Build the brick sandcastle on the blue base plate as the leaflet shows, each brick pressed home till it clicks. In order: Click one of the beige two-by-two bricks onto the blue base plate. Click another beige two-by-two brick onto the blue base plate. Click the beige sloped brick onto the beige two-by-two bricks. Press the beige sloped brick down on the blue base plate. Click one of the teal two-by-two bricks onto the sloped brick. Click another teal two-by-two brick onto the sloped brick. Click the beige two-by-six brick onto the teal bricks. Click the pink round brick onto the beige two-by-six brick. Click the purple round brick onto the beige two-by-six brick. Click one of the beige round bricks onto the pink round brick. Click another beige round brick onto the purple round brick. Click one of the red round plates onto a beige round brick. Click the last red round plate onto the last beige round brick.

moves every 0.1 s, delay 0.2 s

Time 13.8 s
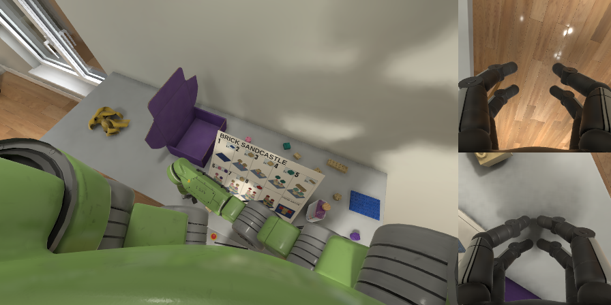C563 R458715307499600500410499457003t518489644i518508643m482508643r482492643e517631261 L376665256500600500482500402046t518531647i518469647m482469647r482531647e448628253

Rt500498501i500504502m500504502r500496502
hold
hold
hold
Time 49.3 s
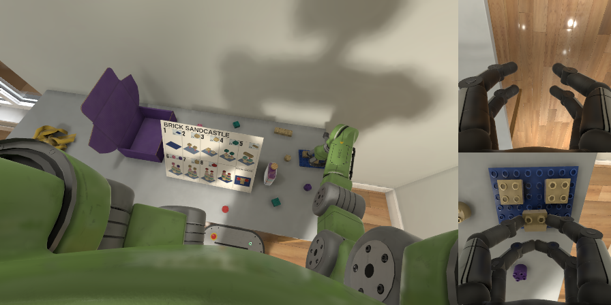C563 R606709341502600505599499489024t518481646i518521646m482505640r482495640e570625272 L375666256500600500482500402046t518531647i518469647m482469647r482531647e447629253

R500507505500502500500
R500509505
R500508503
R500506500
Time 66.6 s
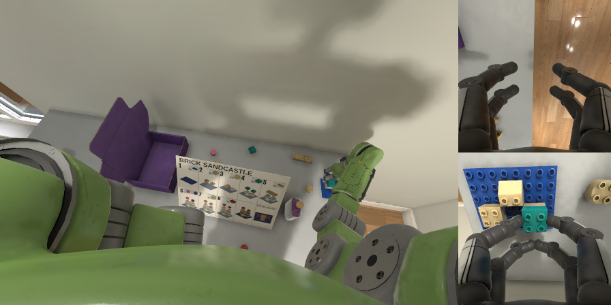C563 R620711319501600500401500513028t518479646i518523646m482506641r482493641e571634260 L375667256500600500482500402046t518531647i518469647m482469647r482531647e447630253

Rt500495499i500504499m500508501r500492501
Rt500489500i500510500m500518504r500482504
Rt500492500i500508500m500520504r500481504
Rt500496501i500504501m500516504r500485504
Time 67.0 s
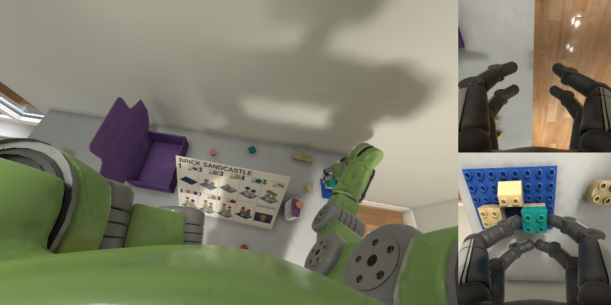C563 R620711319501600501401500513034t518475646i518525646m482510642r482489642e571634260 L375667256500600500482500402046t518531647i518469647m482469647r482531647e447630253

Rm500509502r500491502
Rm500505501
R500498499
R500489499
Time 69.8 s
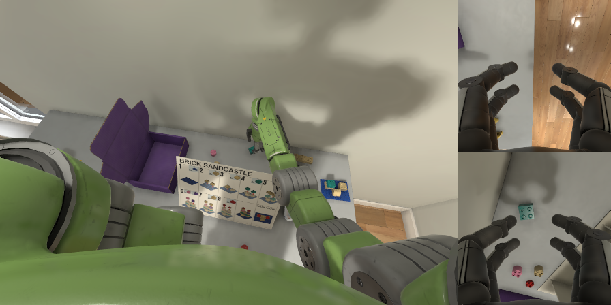C563 R529699360501600498533498405046t518469647i518531647m482531646r482469647e541621287 L375668256500600500482500402046t518531647i518469647m482469647r482531647e448631253

hold
hold
R502500499500500500500
hold
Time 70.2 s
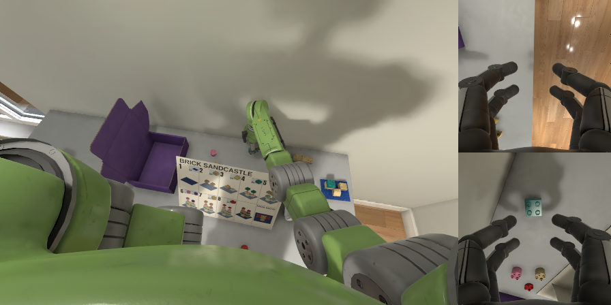C563 R527702361500600500534500406046t518469647i518531647m482531646r482469647e541622287 L375668256500600500482500402046t518531647i518469647m482469647r482531647e448631253

hold
hold
hold
hold
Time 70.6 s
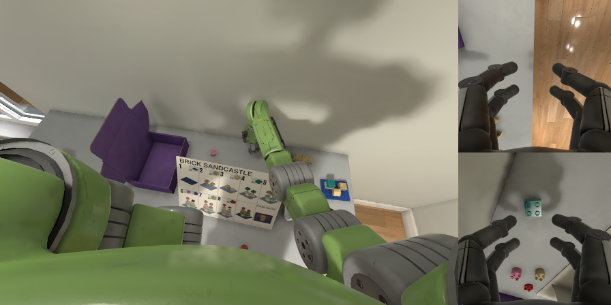C563 R527702361500600500535500406046t518469647i518531647m482531646r482469647e541621287 L375668256500600500482500402046t518531647i518469647m482469647r482531647e448631253

R502499498
hold
R501499499
hold
hold
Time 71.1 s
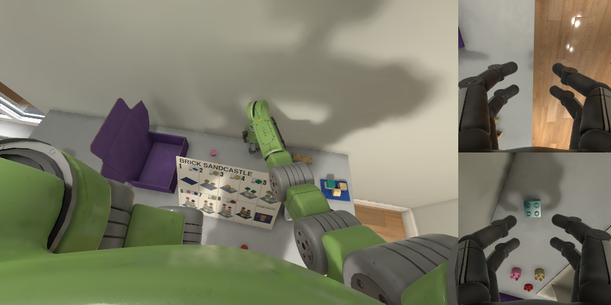C563 R528702361500600500534500406046t518469647i518531647m482531646r482469647e541622287 L375668256500600500482500402046t518531647i518469647m482469647r482531647e448631253

R500510499e500509501
R499522500500499501500e499508505
R498529500
R499528501501499500500
R500523500
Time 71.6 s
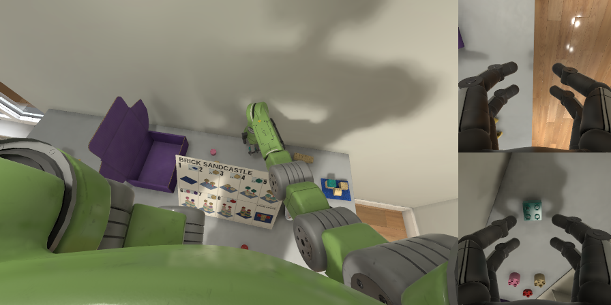C563 R527708361500600499535499406046t518469647i518531647m482531646r482469647e540621289 L375665256500600500482500402046t518531647i518469647m482469647r482531647e447630253

R500515500
R500507499
hold
hold
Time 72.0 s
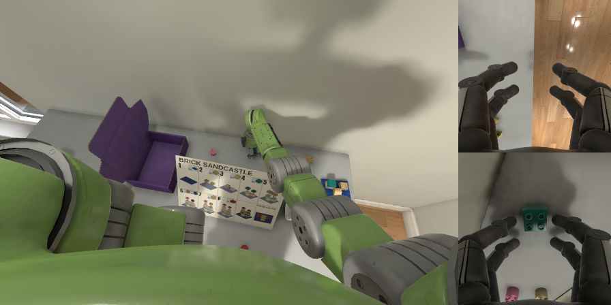C563 R527715361500600500536500407046t518469647i518531647m482531646r482469647e540620292 L375666256500600500482500402046t518531647i518469647m482469647r482531647e447630253

Rt500503500i500497500m500497500r500503500
Rt500508500i500491500m500492500r500508500
Rt500512500i500488500m500488500r500512500
Rt500512500i500488500m500488500r500512500
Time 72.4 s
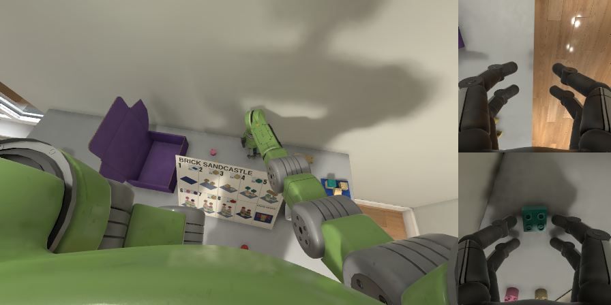C563 R527715361500600500536500407040t518472647i518528647m482528646r482472647e540621292 L375666256500600500482500402046t518531647i518469647m482469647r482531647e447630253

Rt500503499i500495499m500496499r500504499
Rt500514494i500478491m500481492r500519492
Rt500525487i500462479m500468481r500533481
Rt500532483i500456472m500463476r500538476
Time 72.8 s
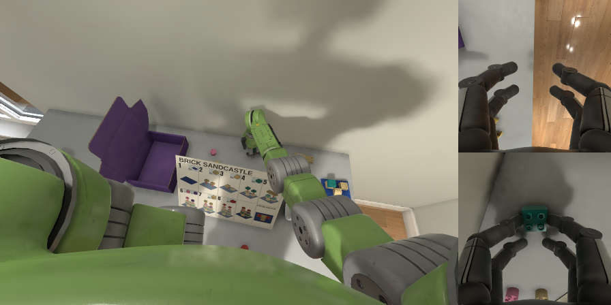C563 R527715361500600500536500407027t518478646i518522647m482516645r482484645e540621292 L375666256500600500482500402046t518531647i518469647m482469647r482531647e447630253

Rm500475484r500525484
Rt500533483i500455472m500473484r500526483
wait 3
R502488499
R503476497500501500500
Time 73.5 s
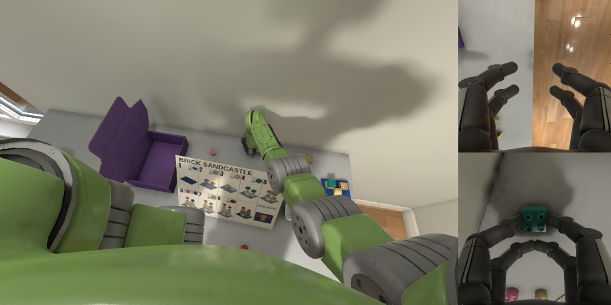C563 R527715361500600500536500407024t518480646i518521646m482504640r482495640e540621292 L375666256500600500482500402046t518531647i518469647m482469647r482531647e447630253

R511465492500502501500
R521459485500503501500
R529457481499503501500
R533460478499504501500
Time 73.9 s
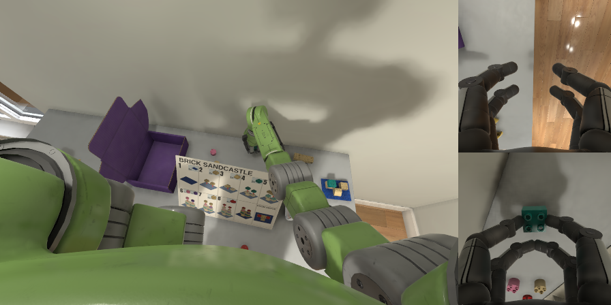C563 R530704359499600500534501406024t518480646i518521646m482504640r482495640e543624282 L375666256500600500482500402046t518531647i518469647m482469647r482531647e448630253

R538465477498505502500
R542471477498506502500
R546478478498507502500
R550484478498508502500
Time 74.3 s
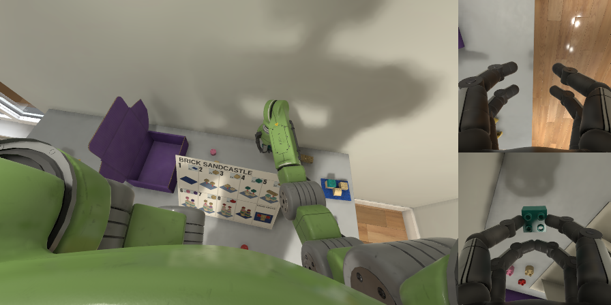C563 R544688350497600500528501404024t518480646i518521646m482504640r482495640e550625272 L375666256500600500482500402046t518531647i518469647m482469647r482531647e447630253

R553492479498509502500
R554499480499510501500
R554504481499509500500
R553506481499509499500
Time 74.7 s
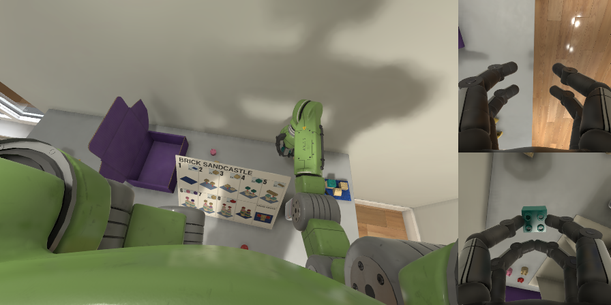C563 R565683341493600500516501401024t518480646i518521646m482504640r482495640e556626265 L375666256500600500482500402046t518531647i518469647m482469647r482531647e447630253

R553508481499509499500
R552508480500509498500
R552509479500508497500
R551510478500507497500
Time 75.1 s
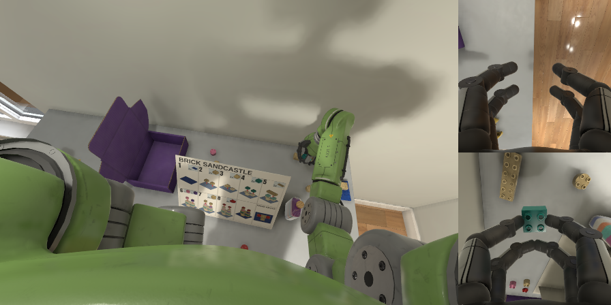C563 R587686334493600500503500400024t518480646i518521646m482504640r482495640e562627262 L375666256500600500482500402046t518531647i518469647m482469647r482531647e447630253

R550511477500506497500
R549512476500505497500
R548514476500504497500
R547516476500503497500
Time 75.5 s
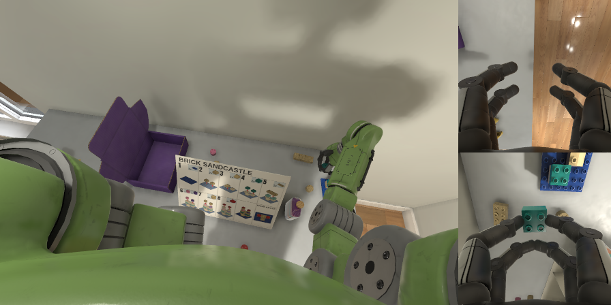C563 R608690324496600501493500400024t518480646i518521646m482504640r482495640e568628260 L375666256500600500482500402046t518531647i518469647m482469647r482531647e447630253

R541519478499502497500
R533521481499502498500
R520520488
R508517495
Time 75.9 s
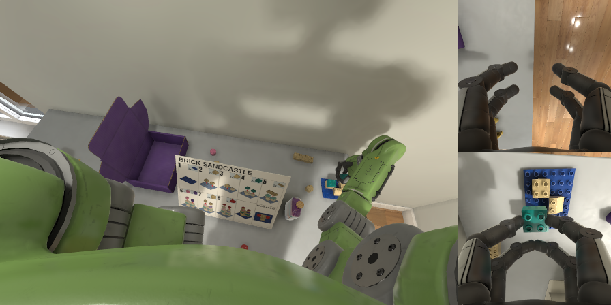C563 R627698315499600500488500401024t518480646i518521646m482504640r482495640e575628260 L375666256500600500482500402046t518531647i518469647m482469647r482531647e447630253

R502509498
R500502500
R499499500
hold
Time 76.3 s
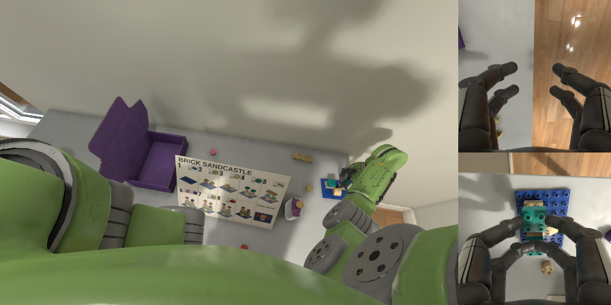C563 R631704313499600500487500401024t518480646i518521646m482504640r482495640e576629260 L375665256500600500482500402046t518531647i518469647m482469647r482531647e447630253

R500500499
R500503500
R499507500
R499508500
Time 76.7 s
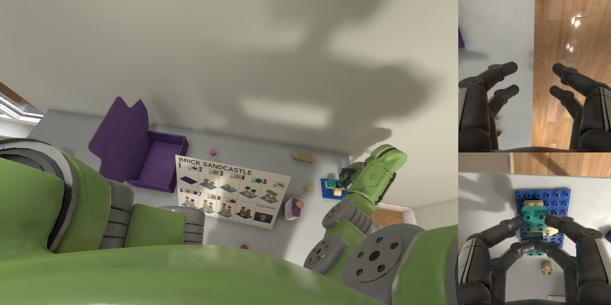C563 R631704313499600500488500401024t518480646i518521646m482504640r482495640e576629261 L375666256500600500482500402046t518531647i518469647m482469647r482531647e447630253

R499507499
R500505499
R500505499
R499507499
